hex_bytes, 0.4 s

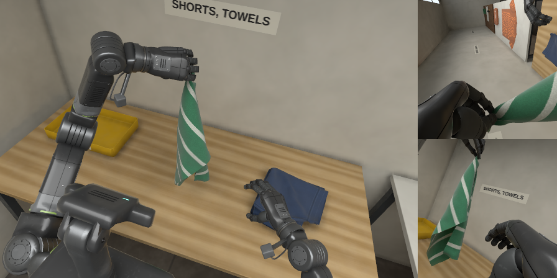R 173 678 451, -44 70 56, -7 -65 75, 70, tips 15 4 125, 21 89 125, 4 89 125, -13 89 122, -27 90 109. L -28 379 658, 39 48 79, -92 12 38, 0, tips 21 -47 122, 23 -59 127, 4 -48 122, -13 -50 122, -28 -51 109. Base. Camera 1010, 5 69 72, 100 -8 0

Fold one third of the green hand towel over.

7EE7F67F480080080047180080080080080080080080080080080080080080080080A7E07FD800800800FFF800800800800800800800800800800800800800800800801805801
